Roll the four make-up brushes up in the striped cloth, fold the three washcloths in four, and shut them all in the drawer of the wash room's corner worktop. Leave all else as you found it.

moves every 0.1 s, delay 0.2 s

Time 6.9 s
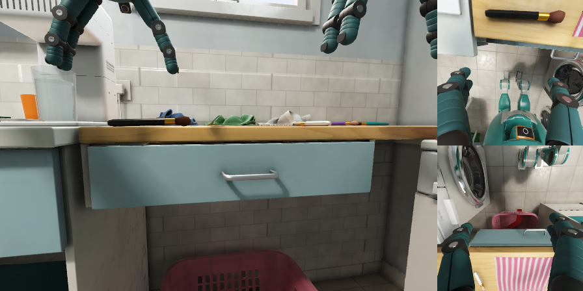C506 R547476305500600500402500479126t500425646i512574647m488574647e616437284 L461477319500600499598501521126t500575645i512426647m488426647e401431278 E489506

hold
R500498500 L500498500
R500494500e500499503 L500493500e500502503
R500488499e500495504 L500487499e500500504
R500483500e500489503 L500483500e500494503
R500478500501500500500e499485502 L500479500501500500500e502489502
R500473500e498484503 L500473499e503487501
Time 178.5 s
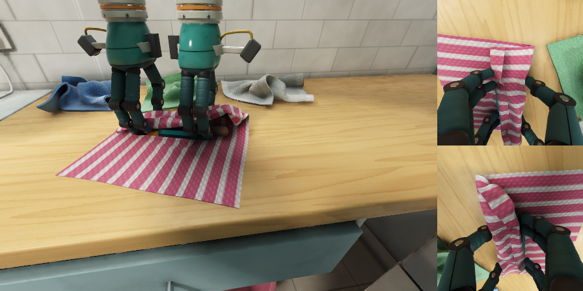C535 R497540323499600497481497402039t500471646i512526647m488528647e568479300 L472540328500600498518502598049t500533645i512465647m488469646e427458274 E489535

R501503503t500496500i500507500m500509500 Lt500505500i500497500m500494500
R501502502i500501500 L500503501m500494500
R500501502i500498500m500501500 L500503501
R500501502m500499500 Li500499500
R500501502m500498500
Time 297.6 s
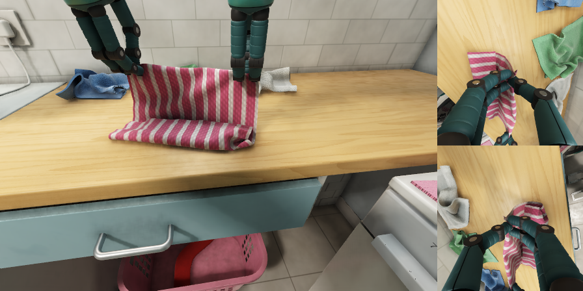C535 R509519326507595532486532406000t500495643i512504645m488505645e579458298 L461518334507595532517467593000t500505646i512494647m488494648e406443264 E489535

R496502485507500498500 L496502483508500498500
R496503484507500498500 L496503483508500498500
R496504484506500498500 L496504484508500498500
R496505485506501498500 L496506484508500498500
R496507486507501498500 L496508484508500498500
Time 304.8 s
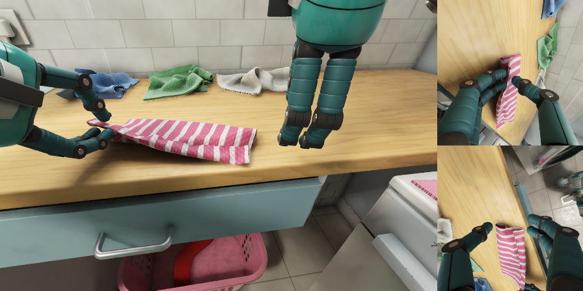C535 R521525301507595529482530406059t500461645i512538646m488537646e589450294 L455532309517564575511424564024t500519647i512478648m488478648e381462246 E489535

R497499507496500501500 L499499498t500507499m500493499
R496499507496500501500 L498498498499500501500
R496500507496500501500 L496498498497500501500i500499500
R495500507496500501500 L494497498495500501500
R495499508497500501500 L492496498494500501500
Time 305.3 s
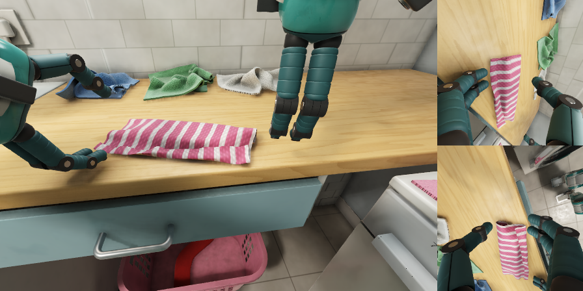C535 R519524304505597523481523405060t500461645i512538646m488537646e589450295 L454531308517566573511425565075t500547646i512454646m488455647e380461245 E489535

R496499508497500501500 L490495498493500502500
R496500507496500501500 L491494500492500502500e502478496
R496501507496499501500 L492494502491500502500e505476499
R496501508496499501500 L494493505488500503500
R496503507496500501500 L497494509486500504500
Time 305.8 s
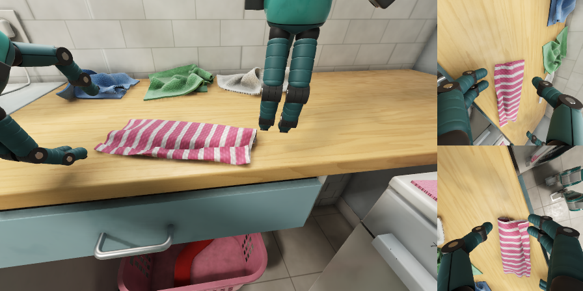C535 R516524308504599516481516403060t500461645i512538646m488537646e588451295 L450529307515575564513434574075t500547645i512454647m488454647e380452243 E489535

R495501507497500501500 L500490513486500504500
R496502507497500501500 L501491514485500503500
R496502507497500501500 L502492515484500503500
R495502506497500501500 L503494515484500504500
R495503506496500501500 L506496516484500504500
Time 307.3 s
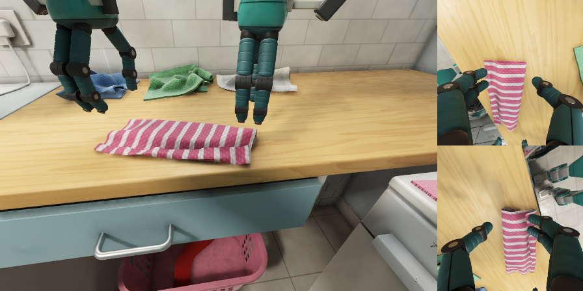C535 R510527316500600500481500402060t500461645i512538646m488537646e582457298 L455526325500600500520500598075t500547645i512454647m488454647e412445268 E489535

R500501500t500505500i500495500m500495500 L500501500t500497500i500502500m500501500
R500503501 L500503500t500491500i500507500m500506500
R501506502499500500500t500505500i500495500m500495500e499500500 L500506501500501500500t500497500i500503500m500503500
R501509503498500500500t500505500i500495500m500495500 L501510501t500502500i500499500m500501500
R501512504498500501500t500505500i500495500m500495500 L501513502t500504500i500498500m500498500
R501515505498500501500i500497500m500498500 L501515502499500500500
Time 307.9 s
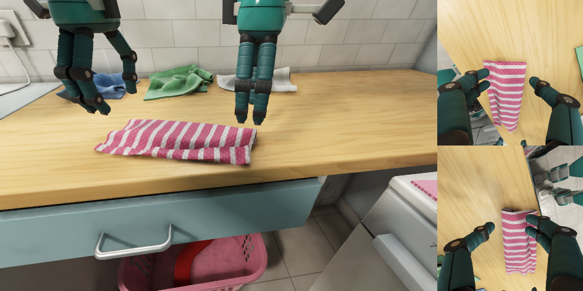C535 R511529317500600499481499402051t500465645i512534646m488533646e582457298 L455528325500600500521500598066t500541646i512458647m488458647e413446268 E489535

R501514504t500512497i500491498m500491498 L502515502499501500500
R501512502499500500500t500504499i500497499m500497499 L502515502
R500510500t500498500i500500501m500500501 L501514502
R499509498i500503501m500503501 L500512500499500500500
R500509498t500496501 L500509500
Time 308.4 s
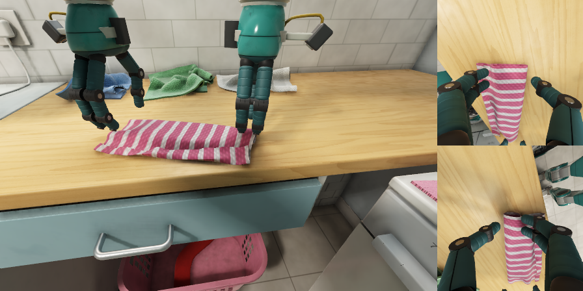C535 R511536319499600496481496402033t500476644i512526645m488525645e581461298 L456535326500600499522501598072t500545646i512456647m488456647e414451270 E489535

R500508498 L500508500
R500507498 L500508500
R500506499 L500506500e503500501
R500504499 L500503500
L501501500
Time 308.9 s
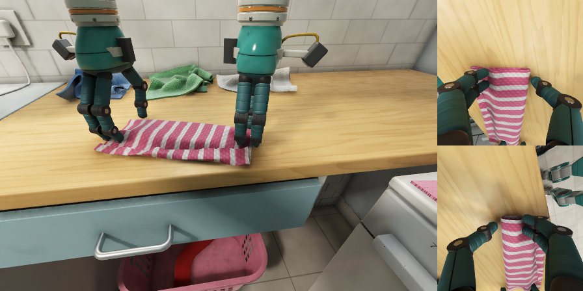C535 R511540318499600496481496402041t500470645i512528646m488528646e581464298 L456541326500600498522502598072t500545646i512456647m488456647e415455271 E489535

L500502500
hold
hold
hold
R499500500t500508500i500492500m500492500 Lt500492500i500509500m500508500
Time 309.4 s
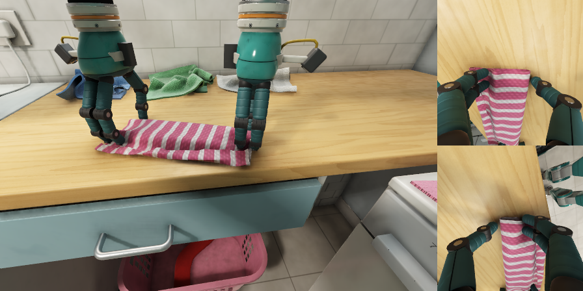C535 R511541317499600496481496402041t500470645i512528646m488528646e581464298 L456542326500600498522502598072t500545646i512456646m488456647e416454271 E489535

Rt500512500i500488500m500489500 Lt500488500i500512500m500512500
R499500500t500512500i500488500m500488500 Lt500488500i500512500m500512500
R499500501t500502499i500498499m500498499 Lt500488500i500512500m500512500
R498501501t500508497i500493498m500493498 Lt500488500i500512500m500512500
Rt500514494i500489496m500489496 L500501501t500488500i500512500m500513500
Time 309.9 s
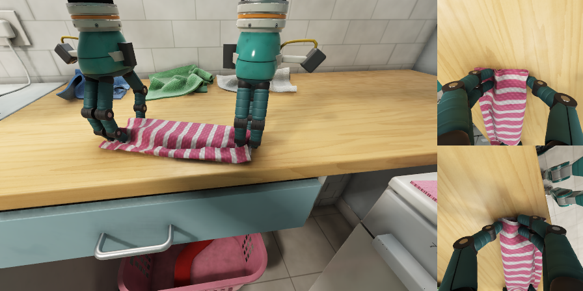C535 R510541317499600496481496402022t500480645i512519647m488519647e581465298 L456542326500600498522502598053t500535646i512465646m488465647e416454271 E489535

R499500500t500516494i500488496m500487496 Lt500489500i500512500m500513500
R499500500t500510496 L500501501t500494500i500505500m500506500
Rt500506499i500495499m500494499 Lt500496499i500505500m500506499
R499500500 Lt500496499i500502500
Ri500496500m500494499 Lt500490496i500506498m500508497
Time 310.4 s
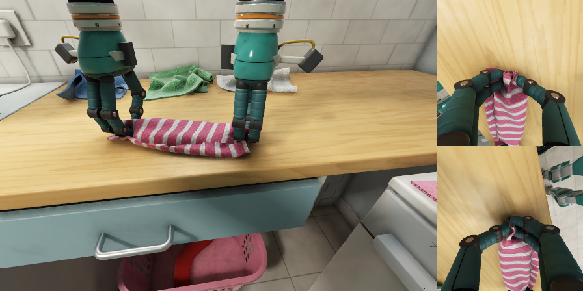C535 R510542317499600496481496402000t500494640i512508643m488509643e580465299 L456542326500600498522502598021t500519646i512481646m488481647e416454271 E489535

R500500499t500504499m500495499 L500501501t500485494i500510496m500512496
Rt500501500i500499500m500497499 Lt500486494i500510496m500512496
Rt500499501i500500501m500499500 Lt500493498i500506499m500507498
Rt500498502i500501501m500500501 Lt500498500i500502501m500503500
Rt500497502i500502501 Lt500500501i500501501m500501500
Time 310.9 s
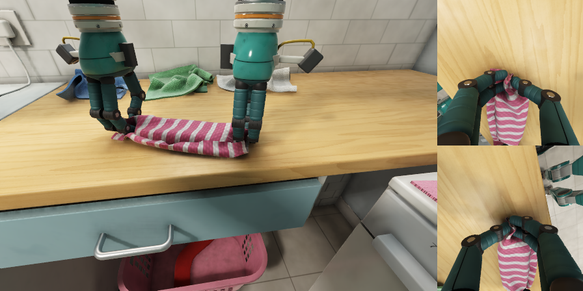C535 R510541317499600496481496402000t500493642i512507644m488509645e580465299 L456542326500600498522502598003t500508642i512488644m488489644e417455271 E489535

Rm500500501 L500500501t500500501i500500501
R500501499 Lt500501501i500499501m500500501
Rt500499501i500501501m500501501 Lt500501501
Rt500498501i500501501
hold
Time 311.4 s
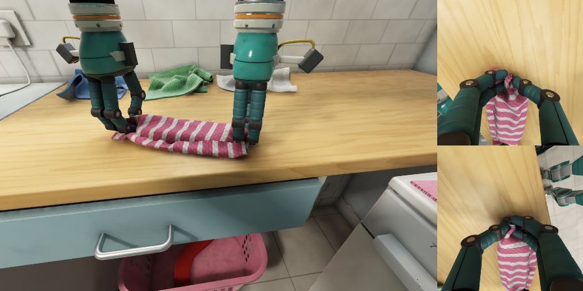C535 R510542317499600496481496402002t500490644i512509645m488509646e580465299 L456542327500600498522502598005t500510644i512488646m488488646e417455271 E489535

hold
Rt500505498i500496498m500496498 Lt500495498i500503499m500504499
Rt500513494i500489496m500490496 Lt500486494i500510496m500511496
Rt500521488i500483492m500484492 Lt500479488i500516493m500518492
Rt500520488i500484492m500483492 Lt500479487i500517492m500518491
Rm500483492 Lt500479488
Rt500519489
Lm500517492
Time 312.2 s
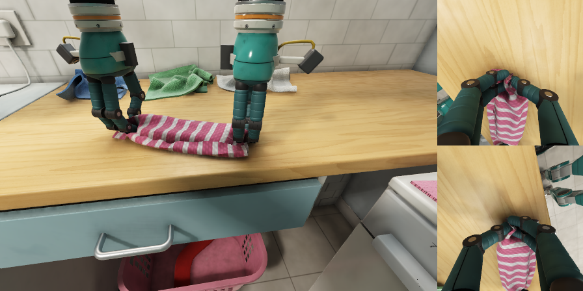C535 R510542317499600496481496402000t500494643i512504644m488507645e580465299 L456542326500600498522502598000t500508643i512491645m488491645e417455271 E489535

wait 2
R500500500 L500500500
R499499500 L500499500
R499497500 L500497501
R499495500 L501495501
R499493500 L501492500
R499491500 L501491500
R499489499 L502489501
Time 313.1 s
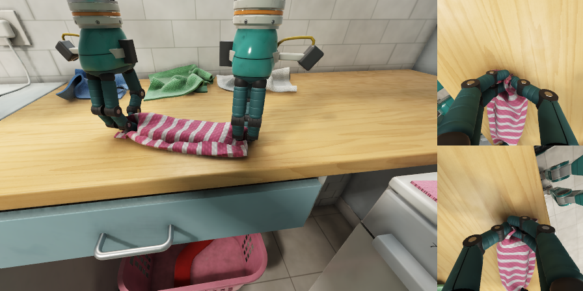C535 R509540317499600496481496402000t500494643i512504644m488507645e580464299 L457541327500600498522502598000t500507643i512491645m488491645e417454271 E489535

R499487499 L502488501
R499486501 L501487501
R499487501 L501487500
R500489500e500491500 L501489501
R500491500 L501491501
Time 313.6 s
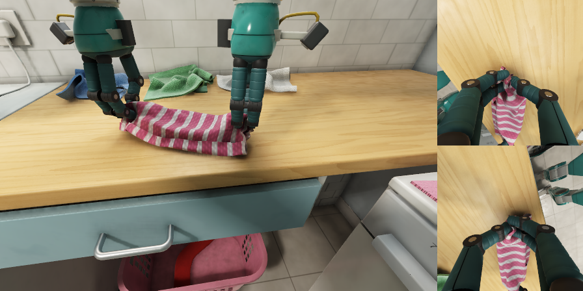C535 R509534317499600496481496402000t500495643i512503644m488507645e580461298 L457534327500600498522502598000t500507643i512491645m488491645e417451271 E489535

R500495500 L500494500
R500497500 L500496500
L500499500
R499499500
hold
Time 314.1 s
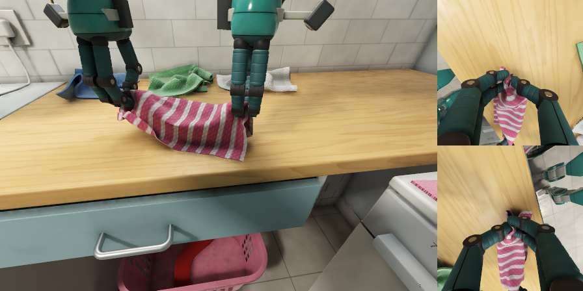C535 R509530317499600496481496402000t500495643i512503644m488507645e580458298 L458530327500600498522502598000t500507643i512491645m488491645e417448270 E489535

R500500500
hold
hold
hold
R500498500 L500499500
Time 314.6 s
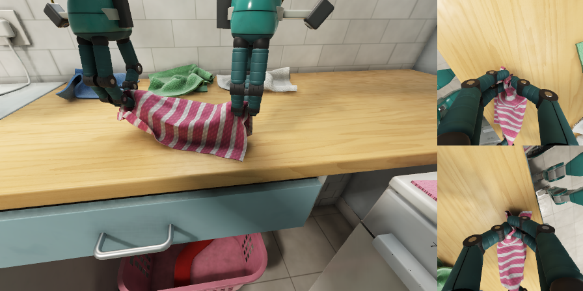C535 R509530317499600496481496402000t500495643i512503644m488507645e580458298 L458530327500600498522502598000t500507643i512491645m488491645e417448270 E489535

R501496500 L501497500
R502491500 L503493501500500499500
R504486501500499500500 L505490501500499497500
R506482502 L508488502500498496500
R509482502500499500500 L512488502500498496500
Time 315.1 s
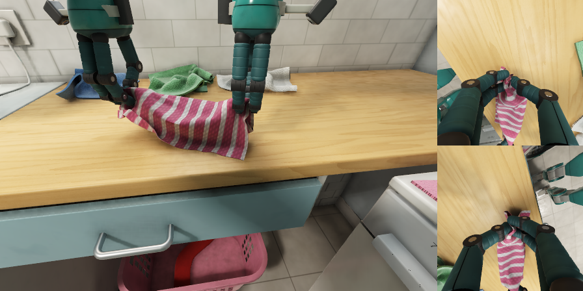C535 R509528317499600496481496402000t500495643i512503644m488507645e580457298 L458528327501600498522502598000t500507643i512491645m488491645e417448270 E489535

R513485504500498500500 L516491503500498497500
R517489506501498500500 L519494504500498497500
R520493508501497500500 L521496504501497497500
R522496509501497499500 L521497504501497497500
R522497509502497499500e515495493 L521497505501497497500
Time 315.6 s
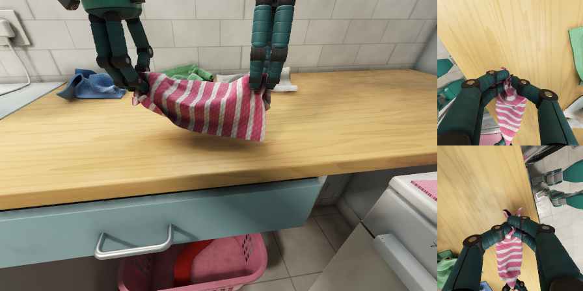C535 R515519319499600497484497401000t500495643i512503644m488507645e586453296 L466523329507600498518501598000t500507643i512491645m488491645e419447271 E489535

R522498509502497500500e516495492 L521497505501497497500
R523497510502498500500 L521497504502497497500
R524498510501498499500 L521498504502497496500
R523498509501497499500 L521498505501497497500
R523498509502497500500 L521498505501497497500
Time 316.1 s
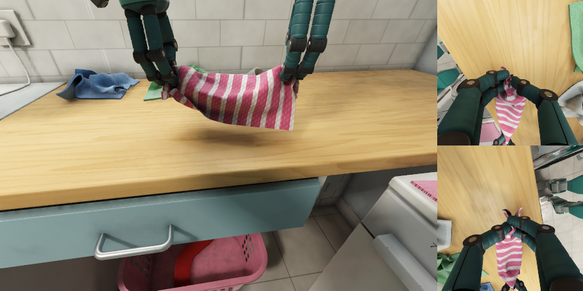C535 R527518324500600500489500401000t500495643i512503644m488507645e595451292 L477522332513599501512497599000t500507643i512491645m488491645e426448273 E489535

R523497510502497500500 L522498504501497497500
R523498509502497500500 L522499504501497497500
R523499509502497500500 L522500504502497498500
R523500510501497499500 L521501504502497498500
R523500510501497499500 L521501504502497498500
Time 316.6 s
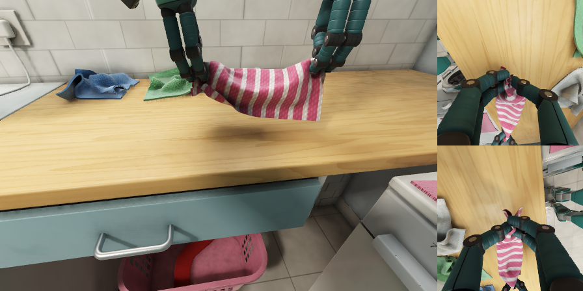C535 R540516330500600503495503400000t500495643i512503644m488507645e603451288 L489521334518598504506495600000t500507643i512491645m488491645e433449275 E489535

R523501509502497500500e511497492 L521501504501497498500
R523501509502497500500 L522500504501496498500
R523501510502497500500 L522501504502497498500
R523500510502497500500 L522500504502497498500
R523501509501497500500m500483492 L521501504502497498500
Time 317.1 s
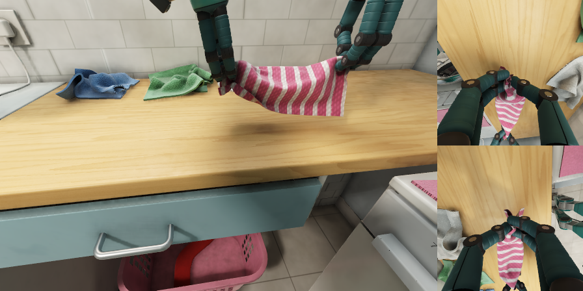C535 R552517335500600505501505400000t500495642i512503644m488507645e609451284 L501521337521597507500492600000t500507643i512491645m488491645e441451276 E489535

R523501509501497500500 L521501504502497498500
R522501509502498500500 L520501504501497498500
R519500508502498500500 L518501503501497498500
R516500506501498500500 L514501502501498498500
R510500504 L508500502501498499500
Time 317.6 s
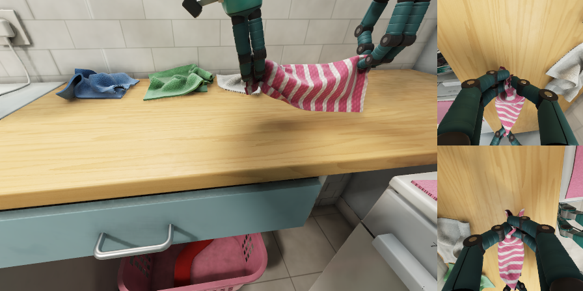C535 R565517341500600508506508401000t500495642i512503644m488507645e614452280 L513522339524596512494489599000t500507643i512491644m488491645e451453277 E489535

R505500502501499499500 L504500501
R502500501
R500500500500500500500
hold
hold
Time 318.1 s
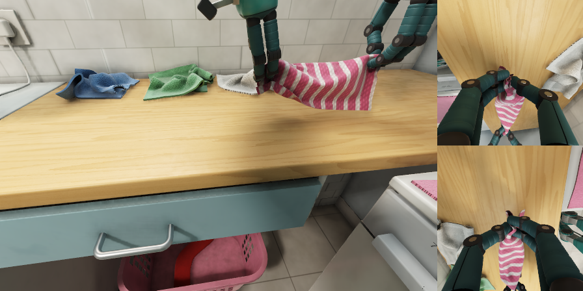C535 R570517343500600510509510401000t500495642i512503644m488507645e616452278 L518522340525596514491488599000t500507643i512491644m488491645e455454276 E489535

R500500500
hold
hold
hold
hold
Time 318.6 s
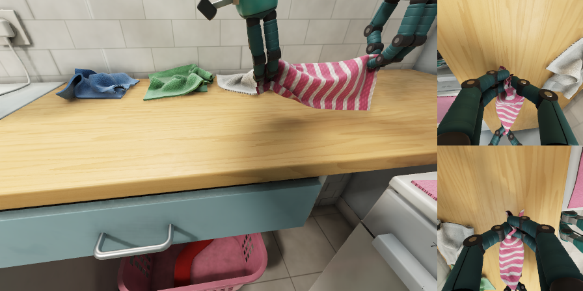C535 R570517343500600510509510401000t500495642i512503644m488507645e616452278 L517522340525596514491488599000t500507643i512491644m488491645e455454276 E489535

hold
hold
hold
hold
hold
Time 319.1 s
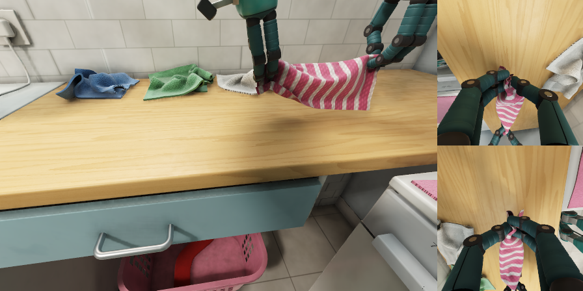C535 R570517343500600510509510401000t500495642i512503644m488507645e616452278 L517522340525596514491488599000t500507643i512491644m488491645e454454276 E489535

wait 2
R500501500 L500500500
R500502501 L500501500
R500504501501500500500 L500504501501500500500
R500507502 L499506502
R500510502501500500500 L499508502502500500500
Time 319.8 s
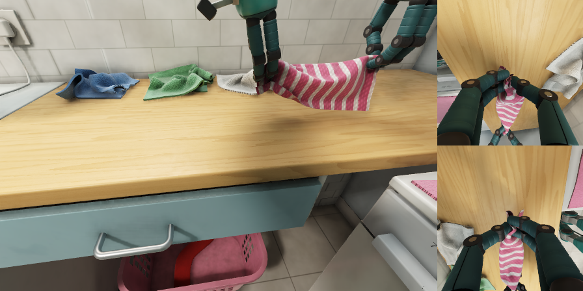C535 R570518343500600510509510401000t500495642i512503644m488507645e615452278 L517522340525596514491488599000t500507643i512491644m488491645e455454276 E489535

R499511502502500500500 L500509501
R499510499 L500509498501499501500
R500509496501500500500 L500508495501499501500
R501507493 L501507492501500501500
R501506490e505497494 L501506491
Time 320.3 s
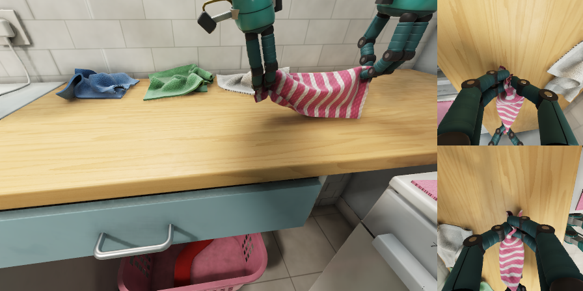C535 R569523344500599512509512401000t500495642i512503644m488507645e616454278 L517527340524596516491486599000t500507643i512491644m488491645e454456277 E489535

R502506489e506496493 L501505490500500501500
R501506489 L501505489499500502500e500493499
R501508489 L501507489e501494499
R502507490 L501505490500500502500e500496499
R501507489499500500500 L501506490499500502500e500499499
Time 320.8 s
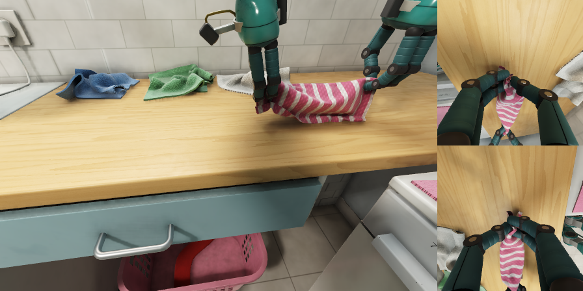C535 R570527338500599513509512401000t500495642i512503644m488507645e618454276 L518530335522596516491485599000t500507643i512491644m488491645e452454277 E489535

R500509489 L501508489498500502500
R501508491499500500500 L501507490498500502500
R501508491498500500500 L501506491499501502500
R501507492 L501505492499501502500
R500506493499500500500 L501504493499500501500
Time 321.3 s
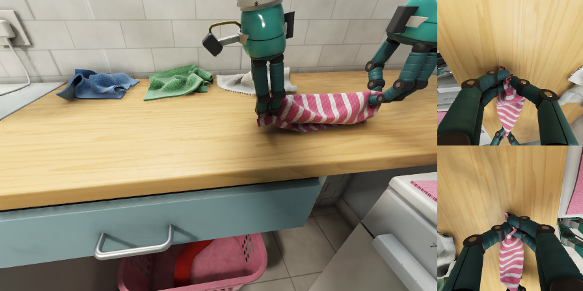C535 R570531333500599511509511401000t500495642i512503644m488507645e621454273 L518534330518597514492487599000t500507643i512491644m488491645e453453276 E489535

R500503496 L501503496
R500502498
hold
L500500500
hold
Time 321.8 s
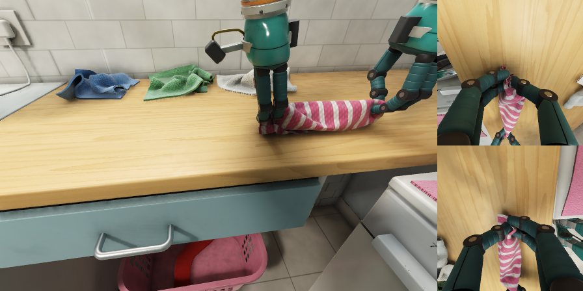C535 R570534330500600510509510401000t500495642i512503644m488507645e621455273 L519536327517598513492488599000t500507643i512491644m488491645e453453276 E489535

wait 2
R500501500499500500500 L500501499499500501500
R500503499498500500500 L500502499498500502500
R501505498497500500500 L500504498497500502500
R501507497497500500500 L500505498497501502500
R500508497496500500500 L501506498496501503500
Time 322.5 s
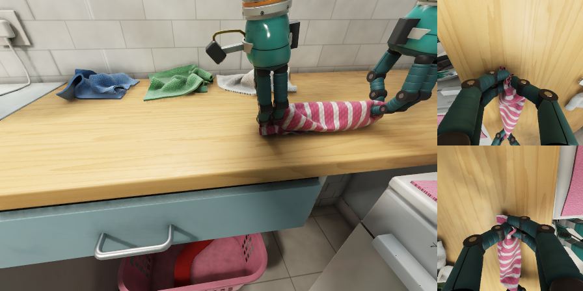C535 R571535330500600508509508401000t500495642i512503644m488507645e621455273 L519537327515598512493489599000t500507643i512491644m488491645e454454276 E489535

R500508498496500500500 L501505498496501503500
R500507498497500500500 L501504498497500502500
L500503498498500502500
R500501499499500500500
R500501500
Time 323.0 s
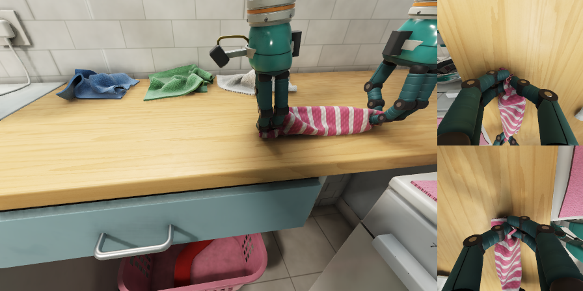C535 R571539328500600502509502400000t500495642i512503644m488507645e620457275 L519539325511599505494496600000t500507643i512491644m488491645e459458276 E489535

hold
hold
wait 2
Rt500515491i500491495m500486493 Lt500484491i500512495m500514494
Rt500500498i500504500m500500498 Lt500499497i500499499m500500498
Rt500483502i500519502m500515501 Lt500518502i500484502m500484501
